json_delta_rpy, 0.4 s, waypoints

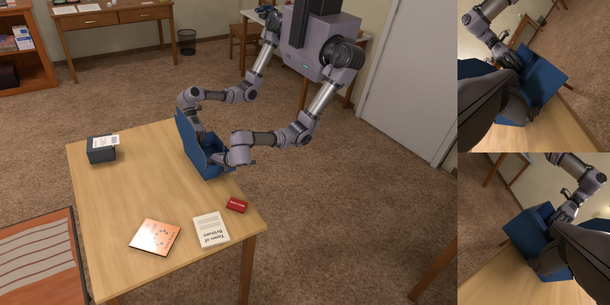R 535 -105 781, 25 16 -96, -22 97 10, 3, tips 15 42 123, 22 61 125, 5 59 124, -12 57 121, -30 55 108. L 533 123 779, 26 -12 -96, 8 99 -10, 4, tips 15 -41 122, 22 -59 124, 5 -59 124, -12 -59 121, -31 -60 110. Base. Camera 970 992 1702, -38 -67 -64, -88 47 2

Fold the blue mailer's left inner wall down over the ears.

{"right": {"position": {"x": 20.7, "y": 1.0, "z": -1.6}, "rotation": {"roll": 0.1, "pitch": 0.0, "yaw": 0.1}, "grip": 0.00, "thumb": {"thumb_x": 2.2, "thumb_y": 25.4, "thumb_z": -12.3}, "index": {"index_x": -1.0, "index_y": -17.8, "index_z": -7.0}, "middle": {"middle_x": 0.0, "middle_y": -7.1, "middle_z": -3.1}, "ring": {"ring_x": -1.0, "ring_y": -2.9, "ring_z": -1.0}, "little": {"little_x": -1.0, "little_y": -0.5, "little_z": 0.0}}, "left": {"position": {"x": 22.2, "y": -2.2, "z": 0.3}, "rotation": {"roll": -0.2, "pitch": 0.0, "yaw": 0.0}, "grip": 0.00, "thumb": {"thumb_x": 5.0, "thumb_y": -26.5, "thumb_z": -13.1}, "index": {"index_x": -1.0, "index_y": 13.9, "index_z": -5.1}, "middle": {"middle_x": 0.0, "middle_y": 7.9, "middle_z": -3.1}, "ring": {"ring_x": 0.0, "ring_y": 3.0, "ring_z": -1.0}, "little": {"little_x": 0.1, "little_y": 2.9, "little_z": -0.4}}, "base": {"forward": 0.1, "left": 0.0, "turn_left": 0.0}}
